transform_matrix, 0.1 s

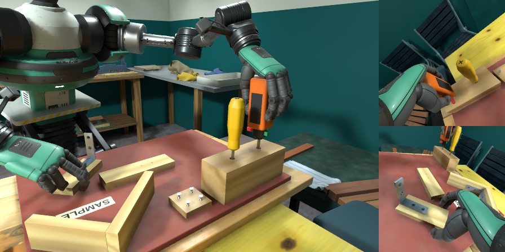R 395 -180 30, -10 37 -93, 89 45 8, 58, tips 15 10 124, 24 83 126, 7 83 125, -10 40 66, -22 39 59. L 684 105 169, 1 -1 -100, -95 30 -1, 35, tips 17 -25 124, 20 -76 125, 4 -75 125, -12 -74 122, -28 -75 109. Base. Camera 862 -392 312, -55 76 -33, 81 59 0
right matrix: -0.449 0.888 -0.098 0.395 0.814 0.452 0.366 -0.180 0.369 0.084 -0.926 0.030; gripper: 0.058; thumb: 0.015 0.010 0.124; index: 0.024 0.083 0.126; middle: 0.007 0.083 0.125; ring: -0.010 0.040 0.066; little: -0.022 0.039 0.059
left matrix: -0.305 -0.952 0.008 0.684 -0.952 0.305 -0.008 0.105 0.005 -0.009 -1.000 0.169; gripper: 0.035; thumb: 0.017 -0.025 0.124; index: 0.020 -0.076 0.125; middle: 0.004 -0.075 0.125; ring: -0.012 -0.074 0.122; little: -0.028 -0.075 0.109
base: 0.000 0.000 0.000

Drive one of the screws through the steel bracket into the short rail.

right matrix: -0.449 0.888 -0.098 0.394 0.814 0.452 0.365 -0.180 0.369 0.085 -0.926 0.030; thumb: 0.015 0.009 0.124; middle: 0.006 0.084 0.125; little: -0.021 0.039 0.059
left matrix: -0.305 -0.952 0.014 0.683 -0.952 0.305 -0.012 0.104 0.007 -0.017 -1.000 0.202; gripper: 0.020; thumb: 0.020 -0.067 0.105; index: 0.020 -0.054 0.120; middle: 0.005 -0.056 0.120; ring: -0.013 -0.067 0.120; little: -0.028 -0.071 0.109
